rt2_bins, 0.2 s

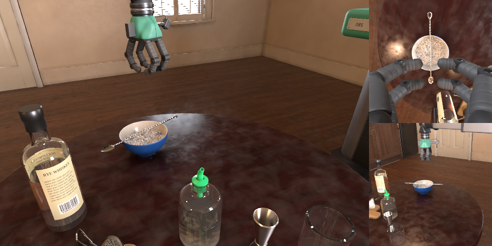R 861 -156 245, 0 0 -100, -40 92 0, 21, tips 18 -18 130, 18 18 130, -18 18 130, -18 -18 130. Camera 1035 507 444, -34 -81 -47, -92 40 -2

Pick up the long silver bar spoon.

0 128 128 111 128 128 128 213 128 128 128 128 128 128 128 128 128 128 128 128
